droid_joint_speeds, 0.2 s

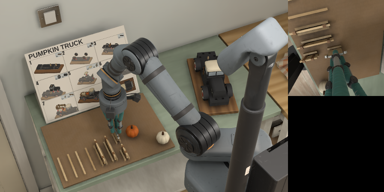R joints -53 42 49 100 -10 36 -107, 540 201 73, 1 -1 -100, 94 35 1, 15. Torso joints 830. Base. Camera -516 731 1519, 58 -36 -73, -55 -83 -2

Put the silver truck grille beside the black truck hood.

[-0.01, 0.00, -0.01, 0.01, 0.00, -0.01, 0.01, 1.00, 0.000, 0.000, 0.000, 0.00]
